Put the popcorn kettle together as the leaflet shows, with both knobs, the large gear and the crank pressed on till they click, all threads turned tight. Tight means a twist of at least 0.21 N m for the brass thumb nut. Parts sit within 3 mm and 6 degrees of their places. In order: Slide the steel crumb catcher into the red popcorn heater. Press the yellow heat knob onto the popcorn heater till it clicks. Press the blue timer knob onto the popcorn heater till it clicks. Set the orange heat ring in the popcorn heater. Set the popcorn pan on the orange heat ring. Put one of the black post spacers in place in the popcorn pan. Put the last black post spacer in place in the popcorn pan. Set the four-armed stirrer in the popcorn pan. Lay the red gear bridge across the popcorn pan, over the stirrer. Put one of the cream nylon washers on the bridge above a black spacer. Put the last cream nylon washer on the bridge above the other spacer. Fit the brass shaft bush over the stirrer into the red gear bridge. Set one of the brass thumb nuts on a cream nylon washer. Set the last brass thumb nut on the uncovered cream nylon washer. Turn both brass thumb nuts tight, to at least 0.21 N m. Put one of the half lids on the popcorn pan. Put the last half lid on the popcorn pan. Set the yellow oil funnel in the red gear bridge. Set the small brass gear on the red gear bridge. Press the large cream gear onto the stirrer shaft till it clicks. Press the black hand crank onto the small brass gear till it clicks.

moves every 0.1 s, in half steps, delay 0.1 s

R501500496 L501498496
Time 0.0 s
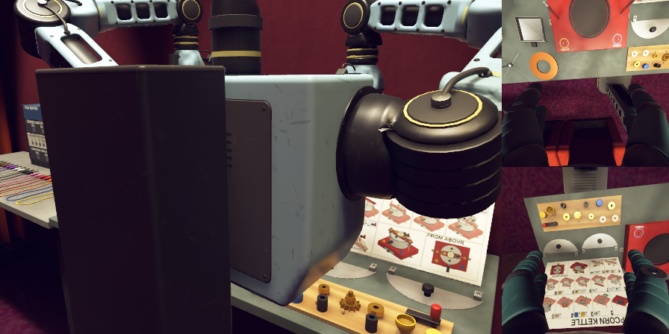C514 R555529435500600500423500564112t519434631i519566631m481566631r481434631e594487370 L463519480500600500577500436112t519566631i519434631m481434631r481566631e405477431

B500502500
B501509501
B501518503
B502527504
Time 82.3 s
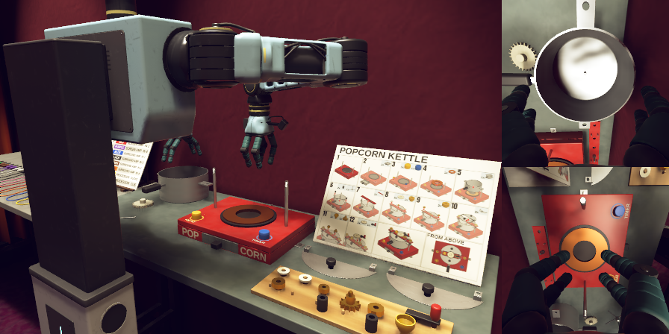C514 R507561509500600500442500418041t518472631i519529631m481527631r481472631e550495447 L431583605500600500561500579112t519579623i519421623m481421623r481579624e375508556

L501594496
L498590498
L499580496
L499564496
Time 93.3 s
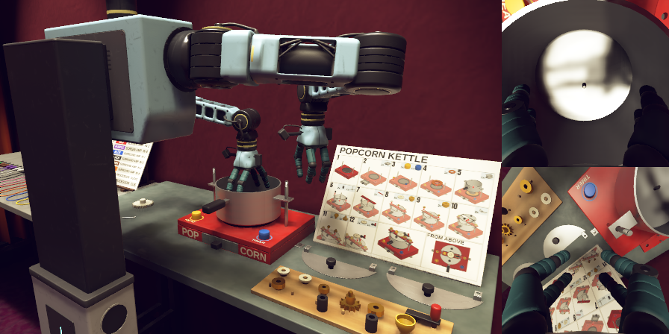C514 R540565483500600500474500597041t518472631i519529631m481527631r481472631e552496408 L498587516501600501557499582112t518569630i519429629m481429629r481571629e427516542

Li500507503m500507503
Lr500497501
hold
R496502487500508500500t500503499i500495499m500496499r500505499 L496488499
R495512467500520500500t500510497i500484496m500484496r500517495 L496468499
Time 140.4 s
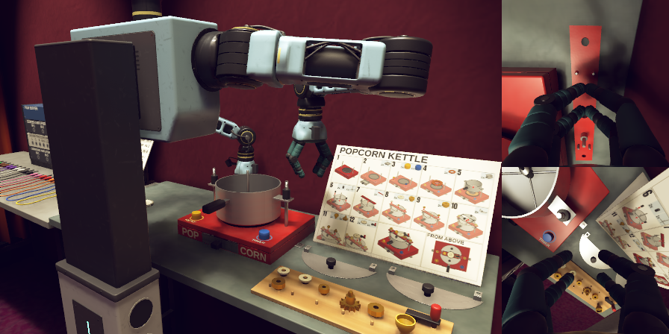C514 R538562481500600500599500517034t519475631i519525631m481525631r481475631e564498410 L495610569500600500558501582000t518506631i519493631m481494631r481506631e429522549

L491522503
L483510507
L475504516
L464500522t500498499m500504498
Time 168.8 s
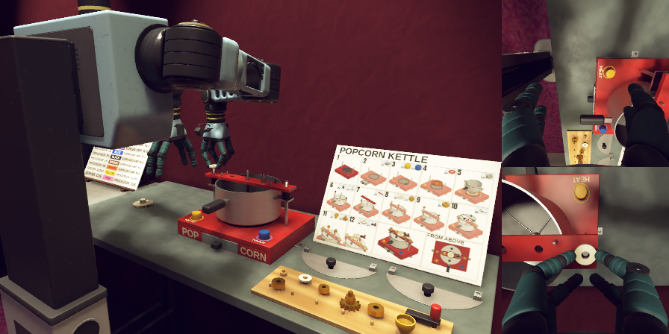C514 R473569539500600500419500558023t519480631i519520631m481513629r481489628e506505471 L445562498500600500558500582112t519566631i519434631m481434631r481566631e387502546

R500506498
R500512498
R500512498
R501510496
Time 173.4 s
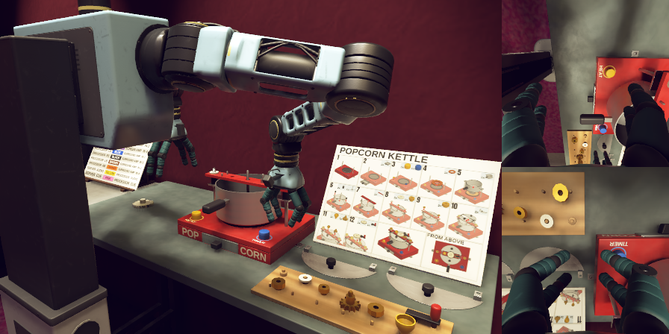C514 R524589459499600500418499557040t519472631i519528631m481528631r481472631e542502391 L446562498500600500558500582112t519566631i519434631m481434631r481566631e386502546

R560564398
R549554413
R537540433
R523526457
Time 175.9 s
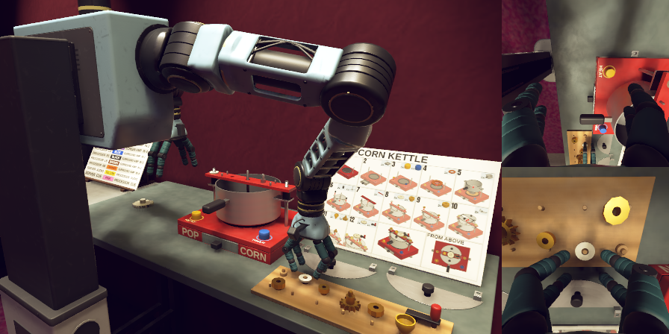C514 R534612442500600499418500557040t519472631i519528631m481528631r481472631e539505386 L446562498500600500558500582112t519566631i519434631m481434631r481566631e387502546

hold
hold
R498500500
hold
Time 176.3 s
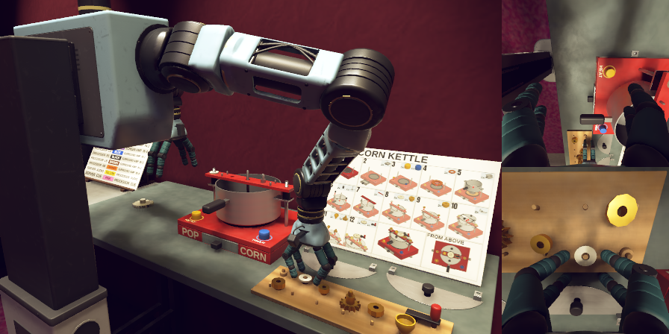C514 R534613442500600500418500557040t519472631i519528631m481528631r481472631e540506387 L446562498500600500558500582112t519566631i519434631m481434631r481566631e387502546

hold
Rt500505500i500494499m500496500r500510500
hold
Rt500505500i500494500m500496500r500504500
Rt500505500i500495500m500496500r500504500
Rt500505500i500496500m500496500
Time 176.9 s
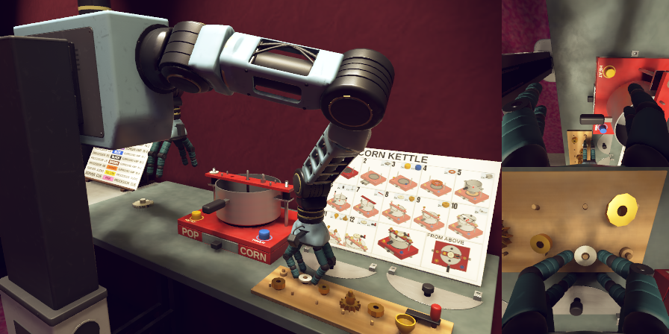C514 R534613442500600500418500557029t519478631i519522631m481523631r481479631e540506387 L446562498500600500558500582112t519566631i519434631m481434631r481566631e387502546

Rt500501500i500499500m500496500
Rt500501500i500497500m500499500r500501500
Rt500504499i500492498m500495499r500505499
Rt500508497i500487496m500491497r500510496
R498496500t500509497i500486495m500489496r500511496
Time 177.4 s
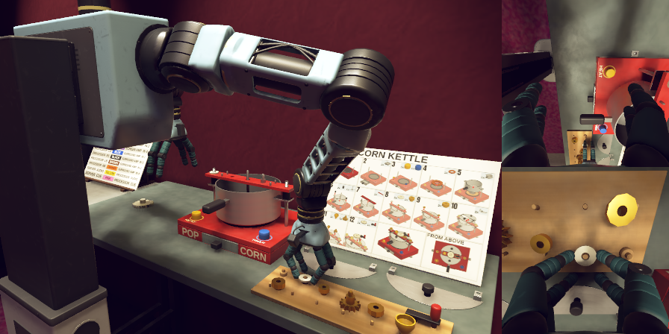C514 R534613442500600500418500557026t519479631i519521631m481519630r481483630e540506387 L446562498500600500558500582112t519566631i519434631m481434631r481566631e387502546

R498476502t500510497i500485496m500491497r500510497
R497454506t500508498i500488496m500497499r500503499
R495426519t500505499i500492498m500503502r500497502
R494408536t500502500r500495502
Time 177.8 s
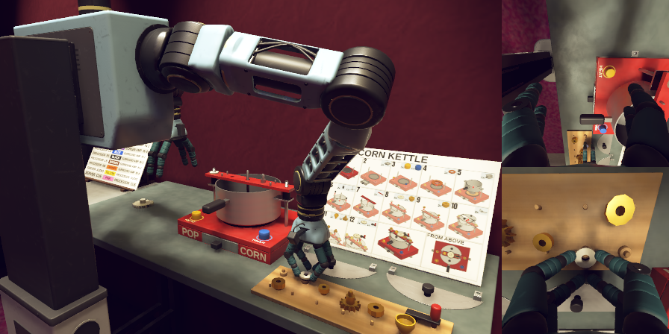C514 R534609443500600500418500557011t519486629i519513629m481510627r481493627e539504385 L446562498500600500558500582112t519566631i519434631m481434631r481566631e387502546

R492398561t500495502i500507503m500508504r500490504
R490394584e515484531
R489414579
R491444553500500502500
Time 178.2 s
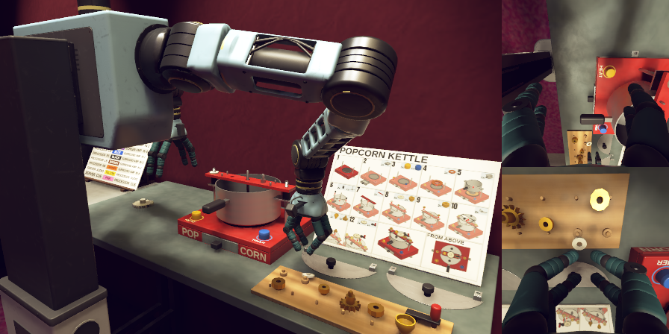C514 R533594452500600500418500558018t519482631i519517631m481517631r481484631e540501387 L446562498500600500558500582112t519566631i519434631m481434631r481566631e387502546

Rm500501500
Rr500499500
hold
hold
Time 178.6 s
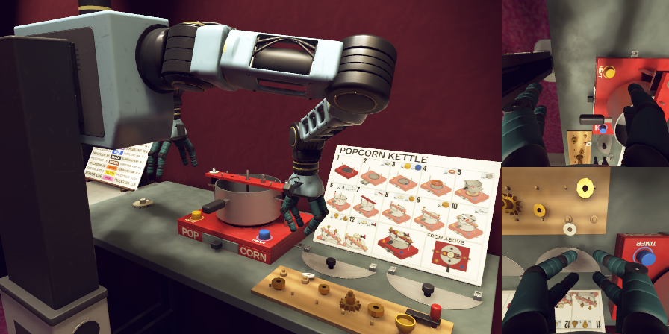C514 R532589457500600500418500558020t519482631i519518631m481518631r481482631e541501388 L446562498500600500558500582112t519566631i519434631m481434631r481566631e387502546

hold
R502510490t500490500i500510500m500510500r500490500
R508524477
R514540462500500498500t500492500
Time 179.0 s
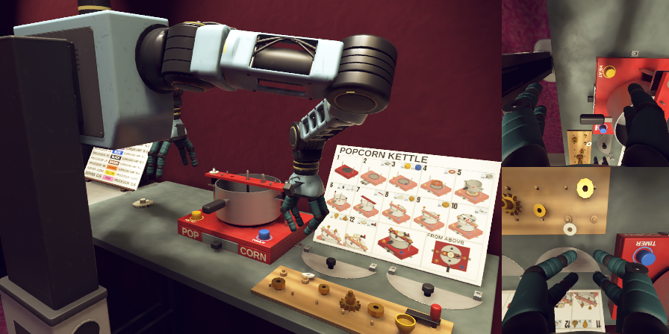C514 R533590456499600500418500558029t519477631i519522631m481522632r481478631e541501388 L446562498500600500558500582112t519566631i519434631m481434631r481566631e387502546

R518550452
R518550452
R515544460498500498500
R509528473
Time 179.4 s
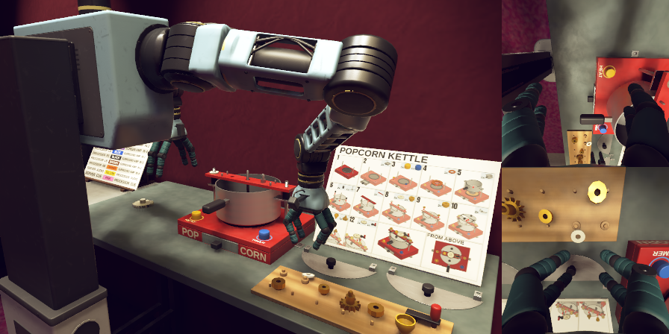C514 R536597450500600500418500558040t519472631i519528631m481528631r481472631e540501385 L446562498500600500558500582112t519566631i519434631m481434631r481566631e387502546

hold
R499504494500500498500
R498500498
hold
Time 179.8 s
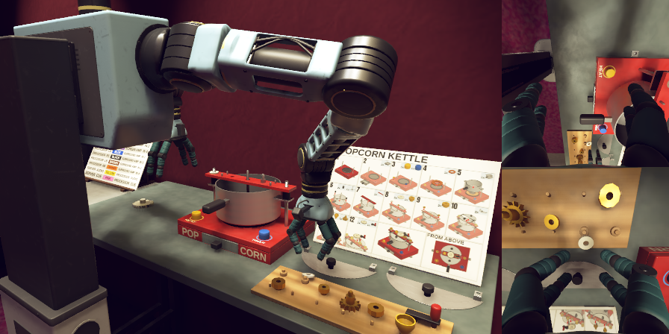C514 R537600447501600499418501558040t519472631i519528631m481528631r481472631e540501385 L446562498500600500558500582112t519566631i519434631m481434631r481566631e387502546

hold
R496516499499500494500
R494534501496498489500
R494554501496498487500
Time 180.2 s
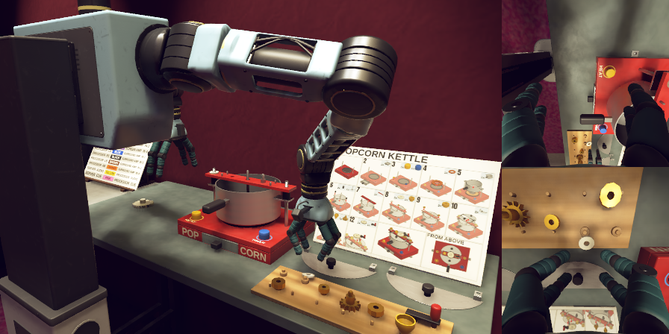C514 R537602447503600499418503557040t519472631i519528631m481528631r481472631e540502386 L446562498500600500558500582112t519566631i519434631m481434631r481566631e387502546

R495564503496498489500
R496562501
R496550499
R496532499
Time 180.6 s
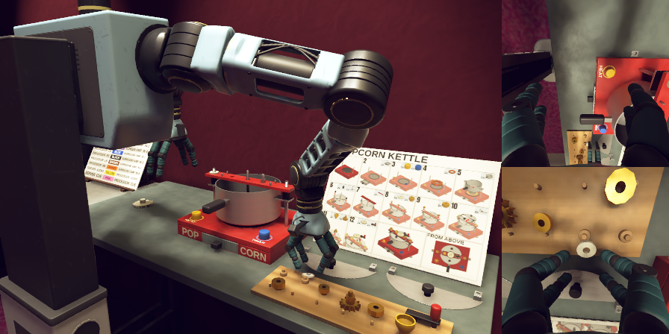C514 R536612448507600497418508557040t519472631i519528631m481528631r481472631e541507392 L446562498500600500558500582112t519566631i519434631m481434631r481566631e387502546

hold
hold
hold
hold
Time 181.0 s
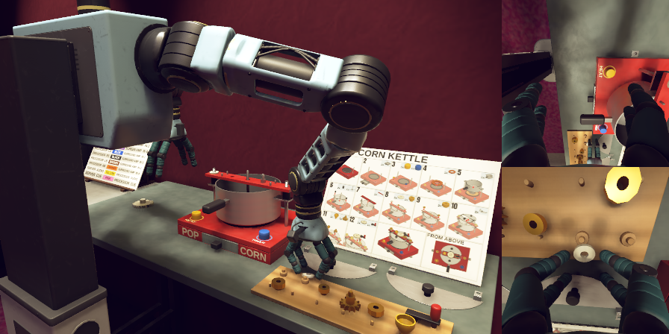C514 R536613448507600497418507557038t519472631i519526630m481528631r481472631e541508392 L445562498500600500558500582112t519566631i519434631m481434631r481566631e387502546

R503506496i500502501
R503508494i500503501
hold
hold
Ri500503502
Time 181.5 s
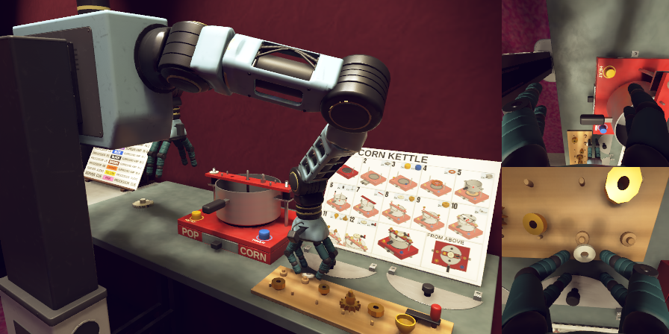C514 R536613448507600497418507557039t519472631i519527630m481528631r481472631e541508392 L445562498500600500558500582112t519566631i519434631m481434631r481566631e387502546

hold
hold
Rt500505500i500492501m500494500r500506500
Ri500497501
R503506496t500505500i500496501
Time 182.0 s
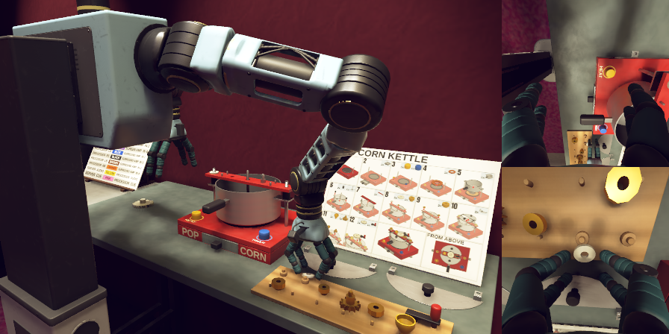C514 R536613448506600497418507557034t519476631i519526631m481524631r481476631e541508392 L445562498500600500558500582112t519566631i519434631m481434631r481566631e387502546

Rt500505500i500496501m500494500r500506500
Rt500505500
hold
Ri500495500
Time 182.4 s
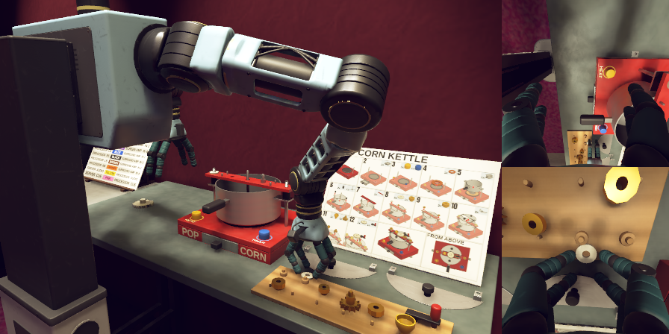C514 R536613448506600497418507557029t519481631i519526631m481520631r481481631e541508392 L445562498500600500558500582112t519566631i519434631m481434631r481566631e387502546

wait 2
Rt500502500i500496500m500496499r500504499
R503504494t500506498i500491498m500491497r500509497
R503500494t500508497i500486496m500487495r500513495
R503494494t500498500i500492500m500503500r500497500
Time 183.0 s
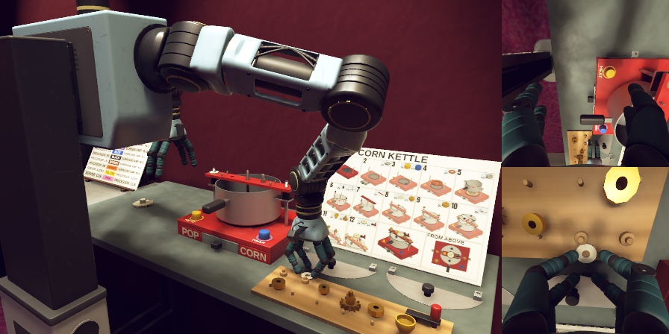C514 R536613448506600497418507557020t519486630i519523630m481512629r481488629e541508392 L445562498500600500558500582112t519566631i519434631m481434631r481566631e387502546

R503484496i500493501r500493502
R500474498t500494502
R496468499i500500501
R496464499t500499501
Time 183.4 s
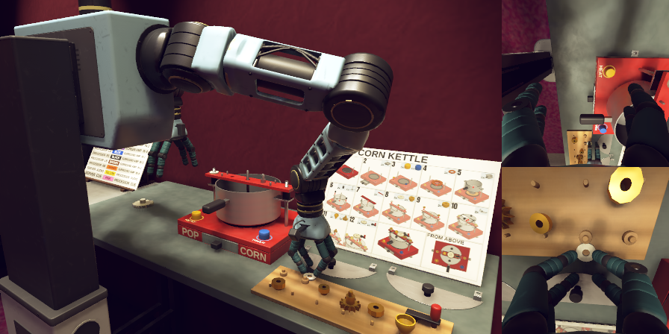C514 R537610447507600497418508557019t519481631i519516631m481518630r481482631e541506391 L446562498500600500558500582112t519566631i519434631m481434631r481566631e387502546

R498464500i500502500
R498468500t500501500
R498472500
hold
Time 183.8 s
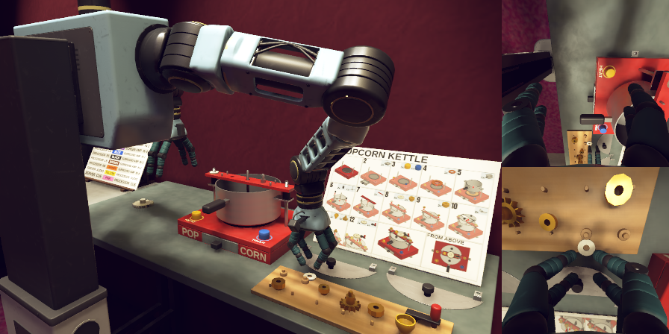C514 R537605447508600497418508557020t519481631i519518631m481519630r481482631e540504388 L446562498500600500558500582112t519566631i519434631m481434631r481566631e387502546

hold
hold
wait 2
Rt500497501i500503501m500502502r500497501
Rt500486503i500514503m500514504r500486503
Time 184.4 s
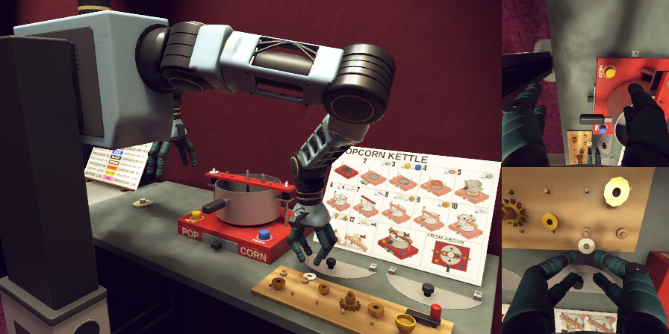C514 R537604447508600497418508557023t519480632i519519631m481520631r481480631e540504388 L446562498500600500558500582112t519566631i519434631m481434631r481566631e387502546

Rt500470504i500531504m500526504r500469504
Rt500463501i500537501m500540500r500463501
Rt500469497i500536497m500537497r500465497
Rt500480496m500525496r500477496
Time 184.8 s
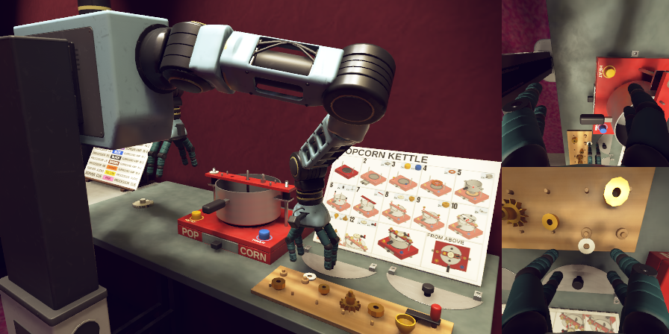C514 R537604447508600497418508557100t519441633i519557634m481558633r481443633e540504388 L446562498500600500558500582112t519566631i519434631m481434631r481566631e387502546

Rt500489497r500487497
hold
Rt500498499
Rt500512500i500489500m500489500r500511500
R498498500t500512500
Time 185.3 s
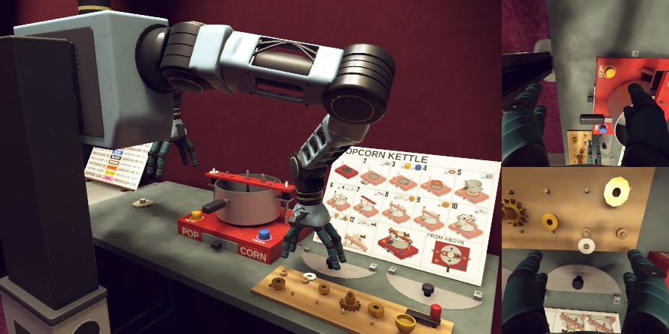C514 R537604447508600497418508557111t519436632i519564632m481564632r481436632e540504388 L446562498500600500558500582112t519566631i519434631m481434631r481566631e387502546

Rt500511499i500489499m500489499r500510499
Rt500510499i500490499m500490499r500509499
Rt500511498i500490499m500490499r500510499
Rt500512492i500488494m500488494r500511496
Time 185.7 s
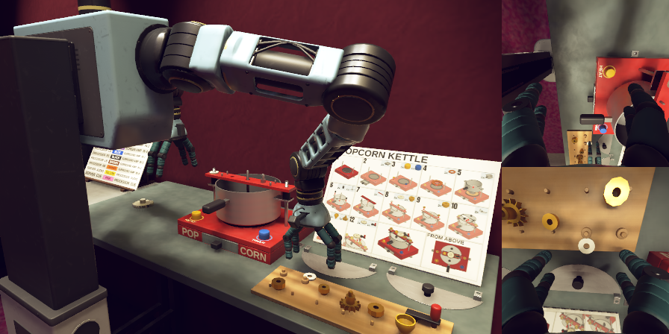C514 R537604447508600497418508557085t519450631i519551631m481551631r481448631e540504388 L446562498500600500558500582112t519566631i519434631m481434631r481566631e387502546

Rt500515486i500487488m500487488r500512490
Rt500516483i500483482m500483482r500516484
Rt500512487i500486485m500486485r500515484
Rt500505494i500493492m500493492r500511488
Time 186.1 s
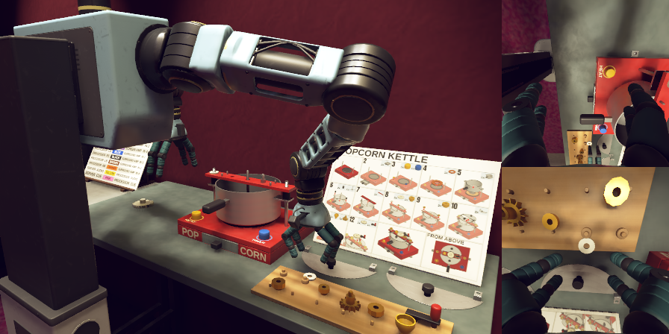C514 R537604447508600497418508557048t519469616i519534619m481534619r481464621e540504388 L446562498500600500558500582112t519566631i519434631m481434631r481566631e387502546

Rt500502497i500496495m500496495r500505494
Rt500501500i500499500m500499500r500499500
Rt500504499i500494498m500494498r500504500
Rt500501500i500499500m500499500r500501500
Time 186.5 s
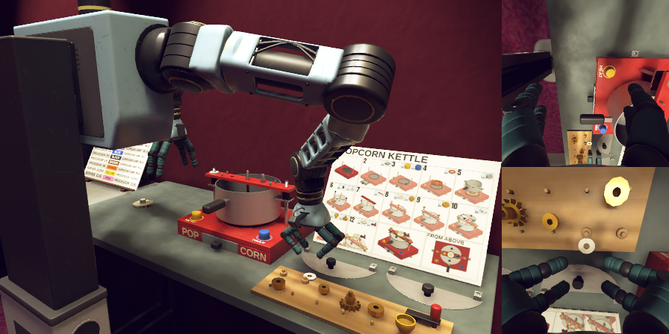C514 R537604447508600497418508557037t519474612i519527613m481527613r481471613e540504388 L446562498500600500558500582112t519566631i519434631m481434631r481566631e387502546

Rt500503498i500495498m500495498r500506497
Rt500505497i500492496m500492496r500509495
R500508498502502502500t500498500i500501499m500501499r500499499
R504526499505502509500
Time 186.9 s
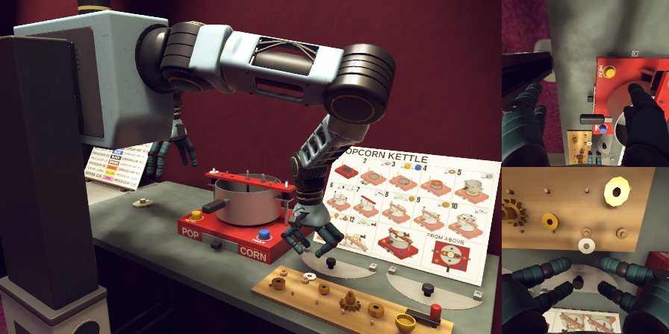C514 R537604447507600497418508557028t519477609i519521610m481521610r481478610e540504388 L446562498500600500558500582112t519566631i519434631m481434631r481566631e387502546

R505548497506502511500
R504566499506502511500i500503501m500503501
R502570498e506524536
R502564498
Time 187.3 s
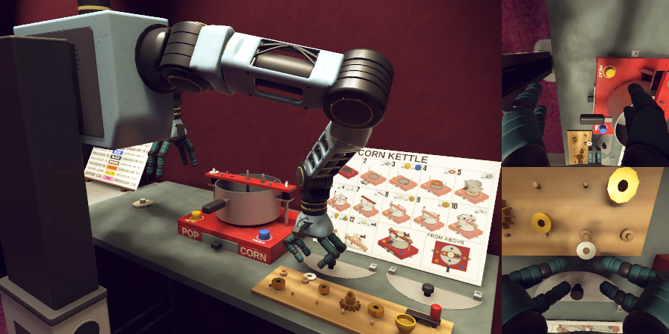C514 R538613447501600500418501558037t519473611i519526611m481526611r481473611e541507391 L446562498500600500558500582112t519566631i519434631m481434631r481566631e387502546

R500546500502500502500
hold
hold
hold
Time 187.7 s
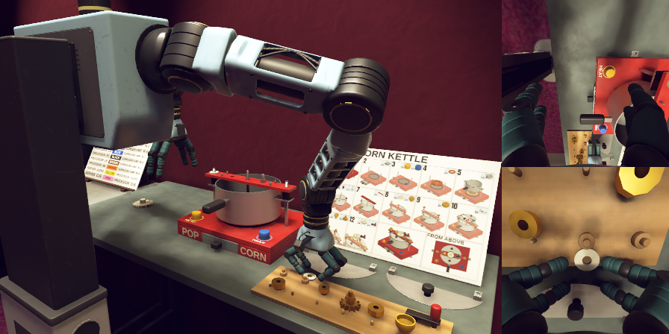C514 R538618447500600500418500558037t519473611i519526611m481527611r481473611e541509394 L446562498500600500558500582112t519566631i519434631m481434631r481566631e387502546

hold
Ri500501501
Rt500499501
Rt500503499i500497499m500498498r500503498
hold
Rt500503498m500497498
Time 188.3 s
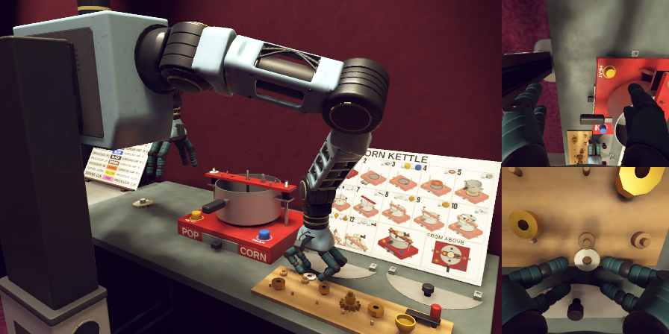C514 R538619447500600500418500558035t519475610i519526610m481525610r481475610e541509394 L446562498500600500558500582112t519566631i519434631m481434631r481566631e387502546

Rt500503499i500496499m500497499r500503499
Rt500504499i500496499m500496499r500504499
Rt500505500i500495500m500495500r500505500
Rt500505500i500495500m500495500r500505500
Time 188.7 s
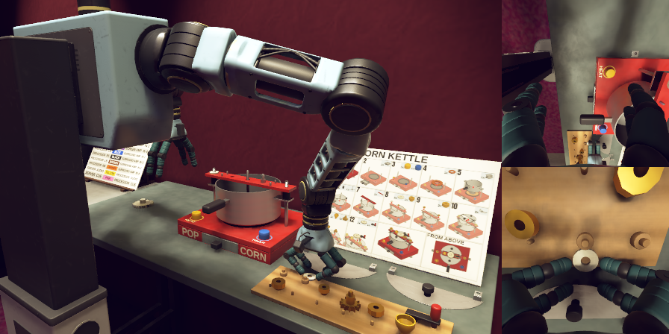C514 R538619447500600500418500558027t519479609i519522609m481522609r481478609e541509394 L446562498500600500558500582112t519566631i519434631m481434631r481566631e387502546

Rt500505500i500495500m500495500r500505500
R498500498t500505500i500495500m500495500r500505500
Rt500499500i500501500m500495500r500505500
Ri500501500m500495500r500505500
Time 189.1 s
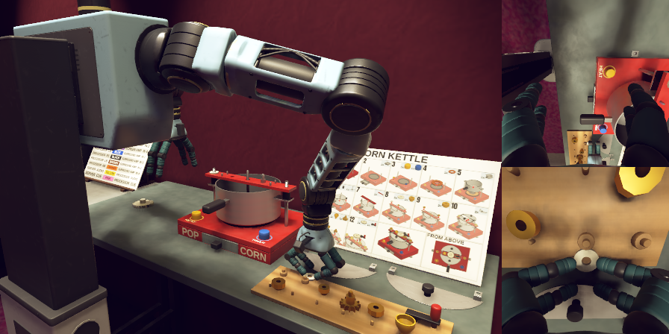C514 R538619447500600500418500558022t519482609i519520609m481515609r481485609e541509394 L446562498500600500558500582112t519566631i519434631m481434631r481566631e387502546

Rm500495500r500505500
Rm500495500r500505500
Rm500495500r500505500
R498500498m500495500r500505500
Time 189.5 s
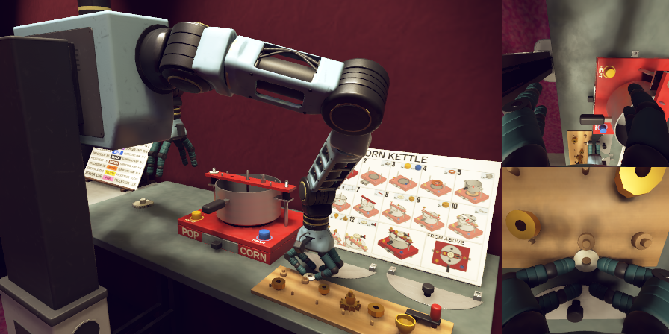C514 R538619447500600500418500558023t519481609i519521609m481510609r481490609e541509394 L446562498500600500558500582112t519566631i519434631m481434631r481566631e387502546

Rm500495500r500505500
Rm500497500r500503500
Rt500503499i500495498m500497497r500503497
Rm500497497r500503497
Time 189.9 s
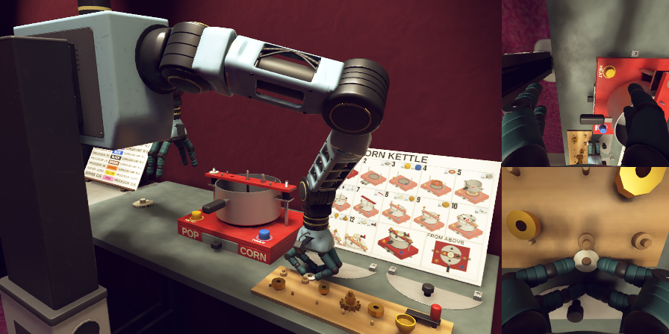C514 R538619447500600500418500558022t519482609i519520608m481507609r481493609e541509394 L446562498500600500558500582112t519566631i519434631m481434631r481566631e387502546

Rt500503499
Ri500496499
Rt500502499m500497498r500503498
Ri500496499m500496498r500504498
Rt500503499i500495498m500496497r500504497
Ri500494498m500495497r500505497
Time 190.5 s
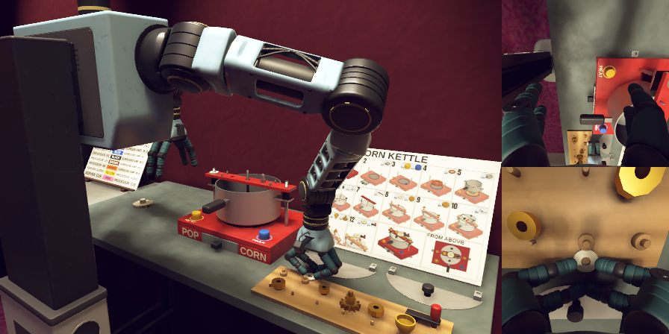C514 R538619447500600500418500558018t519484608i519518608m481505608r481495608e541509394 L446562498500600500558500582112t519566631i519434631m481434631r481566631e387502546

hold
Rt500504498i500493497m500494496r500506496
hold
Rt500505498i500492496m500493495r500507495
Rt500506497i500491495r500508494
Ri500490495m500492494
hold
Rt500507496i500489494m500491493r500509493
Ri500488493
Rt500508495i500488492m500490492r500510492
hold
Rt500509495i500486492m500489491r500511491
hold
R498500500t500509494i500485490m500488490r500512490
R498498500t500510493m500487489r500513489
R498494500t500509494m500488490r500512490
R498488500t500508495i500487492m500490492r500511492
R498484500t500507496i500488493m500491493r500509493
R498480500i500489493
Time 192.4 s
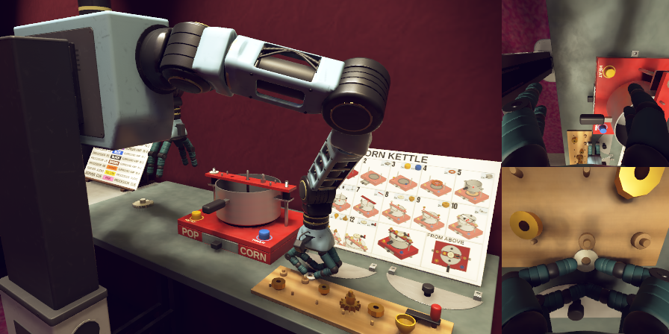C514 R538617447500600500418500558018t519484608i519518609m481505608r481495608e541508393 L446562498500600500558500582112t519566631i519434631m481434631r481566631e387502546

R498478500t500506497i500490494m500492494r500508494
R498476500m500493494
R498480500m500493495
R498486500i500491495r500507495
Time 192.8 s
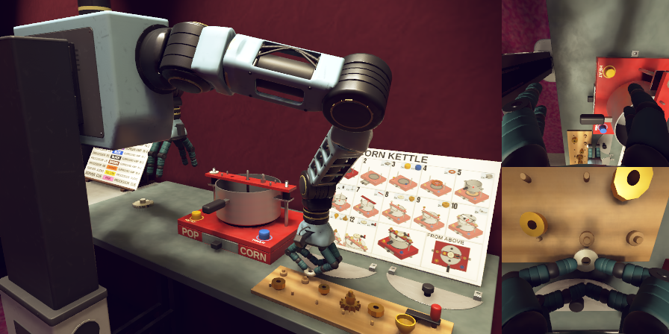C514 R538614447500600500418500558018t519484608i519518609m481505608r481495608e541507391 L446562498500600500558500582112t519566631i519434631m481434631r481566631e387502546

Rt500505497
hold
Rm500493495
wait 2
R496478512
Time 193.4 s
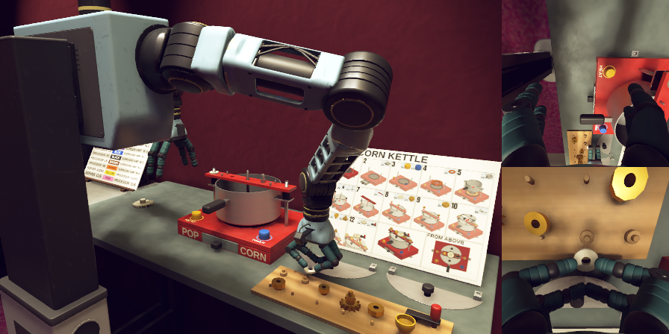C514 R538614447500600500418500558018t519484608i519518609m481505608r481495608e541506391 L446562498500600500558500582112t519566631i519434631m481434631r481566631e387502546

R494456523
R490430547
R487410565
R482396584
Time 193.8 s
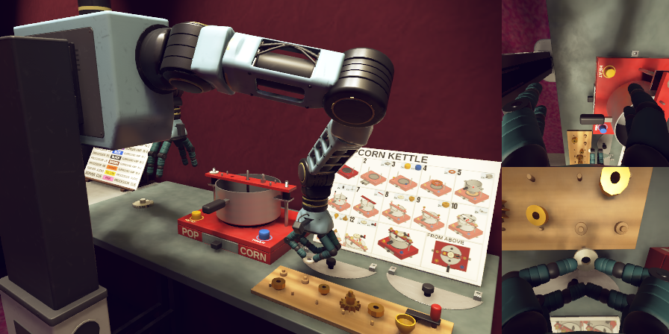C514 R537605453500600500419500558010t519487606i519513606m481505608r481495608e541505391 L446562498500600500558500582112t519566631i519434631m481434631r481566631e387502546

R480388594t500503500i500496499m500492495r500508495
R481386600t500502500
R481386604t500502504i500500505m500499501r500501501
R482402596t500502503i500499504
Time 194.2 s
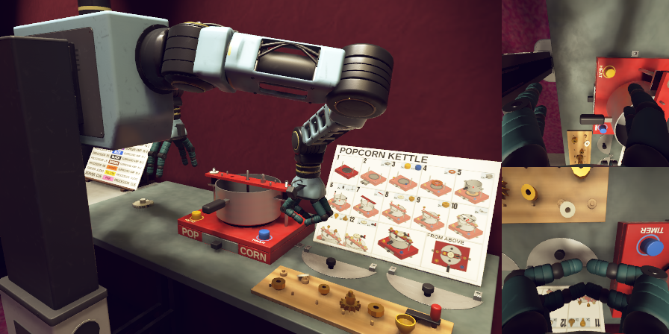C514 R535589467501600500419500558003t519490607i519509605m481506609r481494609e543503397 L446562498500600500558500582112t519566631i519434631m481434631r481566631e387502546

R485434568t500503503i500498504
Rt500505501i500497502m500498499r500502499
Ri500496501
Rt500502499i500498499m500495497r500505497
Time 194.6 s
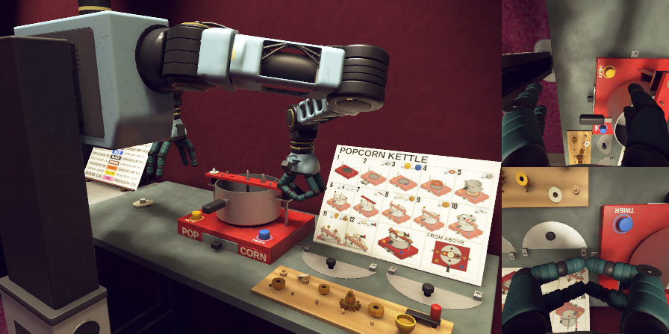C514 R533581476500600500419500558000t519494610i519507610m481506610r481494611e544502403 L446562498500600500558500582112t519566631i519434631m481434631r481566631e387502546

Rt500501498i500497498
R498496498i500498498m500496497r500504497
R497484493500496500500t500495501i500504501m500504500r500496500
R496476485500492500500t500484504i500516504m500517503r500483503
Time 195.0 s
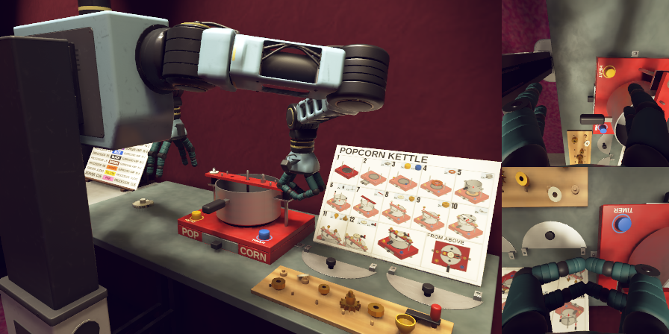C514 R533580476500600500418500558000t519493609i519507609m481507610r481494610e544502403 L446562498500600500558500582112t519566631i519434631m481434631r481566631e387502546

R495484471500486500500t500479505i500522505m500524504r500476504
R495502457500480500500t500481503i500520504r500479503
R494530440500470498500i500512502
R494552428500464498500r500495500
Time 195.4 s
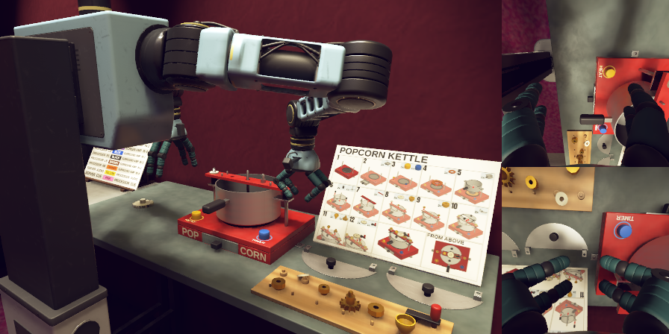C514 R533579470500600501413500550041t519471614i519528614m481528614r481471614e544501398 L446562498500600500558500582112t519566631i519434631m481434631r481566631e387502546

R492572414500456498500
R491580407500452500500
R489582405500452500500
R490578411500454500500
